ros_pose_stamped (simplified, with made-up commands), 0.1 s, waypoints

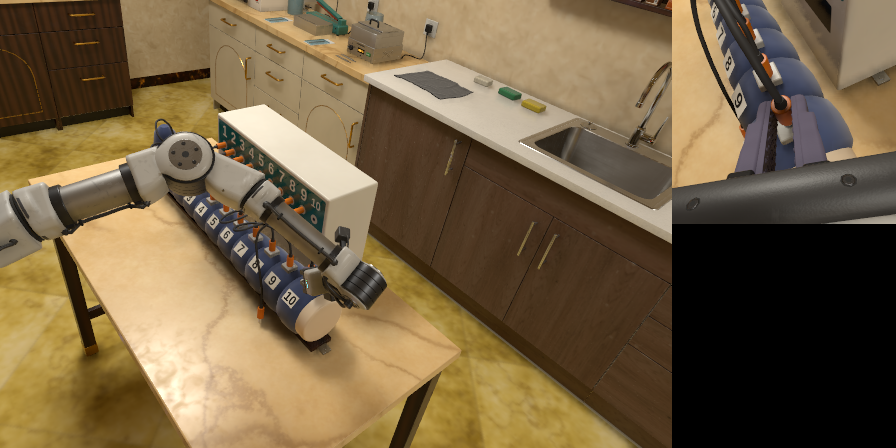R 794 -187 989, 21 79 -57, 97 -25 0, 14. Base. Camera 267 -742 1687, 58 56 -59, 75 -64 13
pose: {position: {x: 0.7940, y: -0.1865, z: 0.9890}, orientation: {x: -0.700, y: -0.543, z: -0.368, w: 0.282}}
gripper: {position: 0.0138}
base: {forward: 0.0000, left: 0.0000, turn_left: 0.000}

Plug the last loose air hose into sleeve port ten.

pose: {position: {x: 0.7940, y: -0.1865, z: 0.9766}, orientation: {x: -0.705, y: -0.542, z: -0.363, w: 0.279}}
gripper: {position: 0.0001}
base: {forward: -0.0003, left: 0.0007, turn_left: 0.000}
